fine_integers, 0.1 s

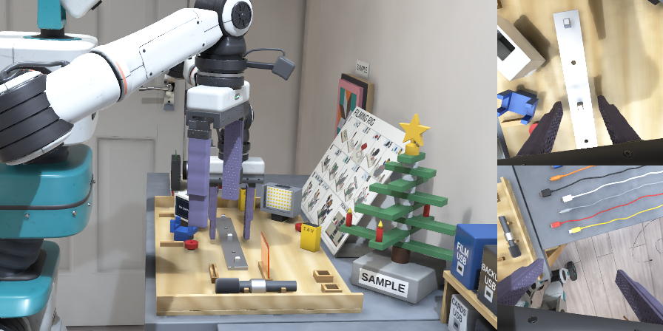R 330 -389 253, 0 0 -100, -42 -91 0, 128. L 423 114 33, 0 1 -100, 100 -2 0, 62. Base. Camera 219 -1315 535, 16 96 -24, 99 -15 5
32968,-38899,25251,30668,-6786,-7,12800,42344,11397,3272,-22408,-21929,-43,6245,0,0,0

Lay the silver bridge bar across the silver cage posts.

32954,-38898,25254,30668,-6785,-7,12800,42342,11397,2372,-22423,-21943,-63,6245,-3,-3,1
